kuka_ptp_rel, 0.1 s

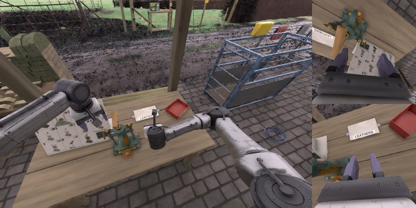R joints 50 49 -72 127 12 -102 -85, 490 -257 959, 66 -37 -65, -48 -87 0, 32. L joints 103 5 -103 66 108 -84 53, 599 -30 1113, -1 0 -100, 10 99 0, 76. Torso joints 372. Base. Camera 219 -53 1520, 50 -45 -74, -66 -75 0

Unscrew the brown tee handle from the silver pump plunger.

R: PTP_REL {A1 0.61, A2 -2.02, A3 -3.23, A4 0.65, A5 -7.74, A6 1.12, A7 -1.15}
